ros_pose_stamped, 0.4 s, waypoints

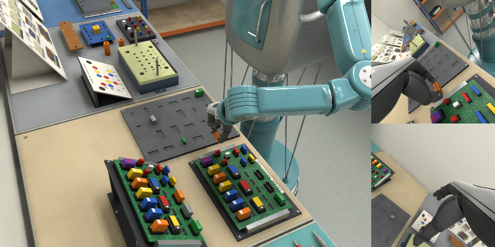R 467 69 392, 0 0 -100, 100 0 0, 96, tips 15 -12 123, 21 106 124, 4 106 125. L 405 316 75, 0 -1 -100, -2 100 -1, 10, tips 15 -29 124, 16 -65 125, 6 -45 63. Base. Camera 806 944 780, -32 -67 -67, -91 42 1
right_pose: {position: {x: 0.4670, y: 0.0694, z: 0.3922}, orientation: {x: -0.707, y: -0.707, z: 0.000, w: 0.001}}
right_gripper: {position: 0.0960}
right_thumb: {thumb_x: 0.0150, thumb_y: -0.0120, thumb_z: 0.1231}
right_index: {index_x: 0.0212, index_y: 0.1056, index_z: 0.1243}
right_middle: {middle_x: 0.0040, middle_y: 0.1063, middle_z: 0.1253}
left_pose: {position: {x: 0.4047, y: 0.3158, z: 0.0751}, orientation: {x: -0.010, y: 1.000, z: -0.006, w: 0.001}}
left_gripper: {position: 0.0103}
left_thumb: {thumb_x: 0.0152, thumb_y: -0.0294, thumb_z: 0.1240}
left_index: {index_x: 0.0158, index_y: -0.0647, index_z: 0.1251}
left_middle: {middle_x: 0.0064, middle_y: -0.0447, middle_z: 0.0627}
base: {forward: 0.0000, left: 0.0000, turn_left: 0.000}

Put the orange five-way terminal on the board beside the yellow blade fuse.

right_pose: {position: {x: 0.4671, y: 0.0690, z: 0.3929}, orientation: {x: -0.707, y: -0.707, z: 0.000, w: 0.000}}
left_pose: {position: {x: 0.3574, y: 0.4039, z: 0.0751}, orientation: {x: 0.001, y: 1.000, z: 0.006, w: -0.003}}
left_gripper: {position: 0.0000}
left_thumb: {thumb_x: 0.0159, thumb_y: -0.0406, thumb_z: 0.1206}
left_index: {index_x: 0.0173, index_y: -0.0529, index_z: 0.1219}
left_middle: {middle_x: 0.0064, middle_y: -0.0437, middle_z: 0.0639}
base: {forward: -0.0001, left: 0.0000, turn_left: 0.000}
